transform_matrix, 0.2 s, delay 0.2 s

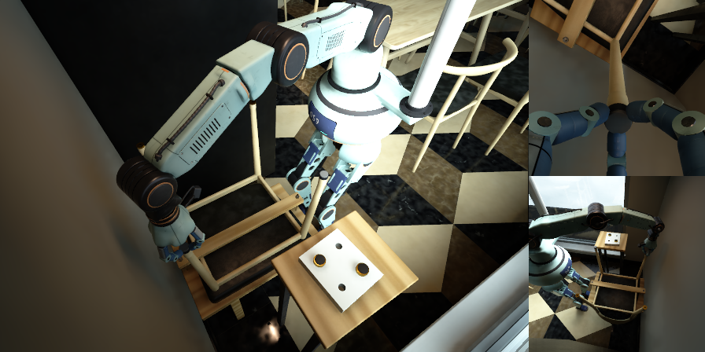R 656 220 108, 1 1 -100, -3 100 1, 18, tips 0 -16 146, 16 9 145, -14 8 145. Base. Camera 619 564 740, -29 -53 -79, -86 51 -2
matrix: -0.999 -0.034 0.010 0.656 -0.034 0.999 0.008 0.220 -0.010 0.007 -1.000 0.108; gripper: 0.018; thumb: 0.000 -0.016 0.146; index: 0.016 0.009 0.145; middle: -0.014 0.008 0.145
base: 0.000 0.000 0.000

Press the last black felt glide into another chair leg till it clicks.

matrix: -0.999 -0.034 0.004 0.656 -0.034 0.999 0.006 0.221 -0.004 0.006 -1.000 0.087; gripper: 0.014; thumb: 0.000 0.009 0.131; index: -0.015 -0.009 0.122; middle: 0.016 -0.010 0.122
